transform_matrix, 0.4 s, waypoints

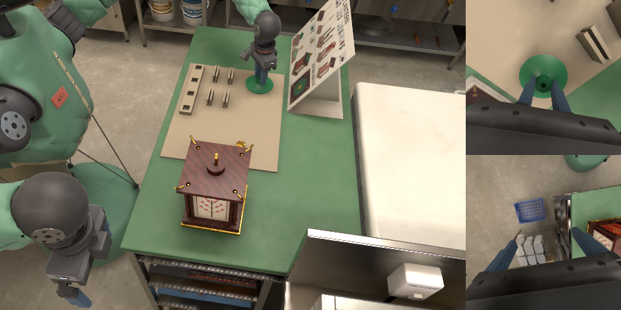R 492 -627 277, 0 0 -100, 0 100 0, 110. L 781 172 40, 0 0 -100, -48 88 0, 31. Base. Camera 718 -836 896, -1 61 -80, 100 7 4
right matrix: -1.000 0.000 -0.002 0.492 0.000 1.000 0.002 -0.627 0.002 0.002 -1.000 0.277; gripper: 0.110
left matrix: -0.877 -0.481 0.000 0.781 -0.481 0.877 0.002 0.172 -0.001 0.002 -1.000 0.040; gripper: 0.031
base: 0.000 0.000 0.000

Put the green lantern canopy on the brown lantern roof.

right matrix: -1.000 0.000 -0.001 0.492 0.000 1.000 0.001 -0.627 0.001 0.001 -1.000 0.277
left matrix: -0.876 -0.482 0.000 0.778 -0.482 0.876 0.000 0.159 0.000 0.000 -1.000 0.070; gripper: 0.021
base: 0.000 0.000 0.001
